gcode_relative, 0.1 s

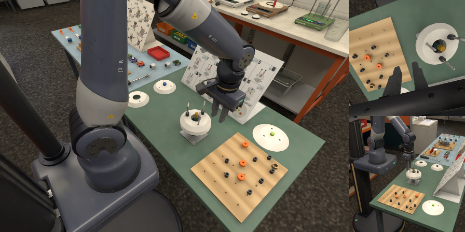R 408 -92 190, -1 1 -100, 2 100 1, 24. Base. Camera 11 -330 644, 45 52 -72, 77 -64 2

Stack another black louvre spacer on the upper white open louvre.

G91 G1 X0.8 Y-16.7 Z-18.1 A-0.3 B-0.1 C3.1 S23.6
